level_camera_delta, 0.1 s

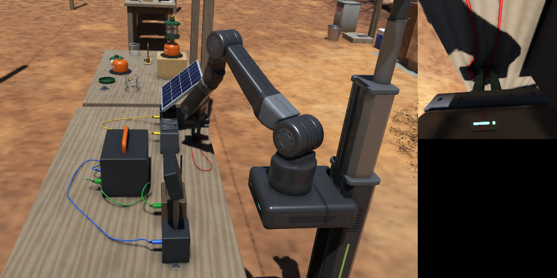R -15 849 1712, -3 95 30, -99 0 -12, 11. Base. Camera 864, 3 45 89, 100 -6 0

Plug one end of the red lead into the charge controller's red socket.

R500489500500502500489 B500500500
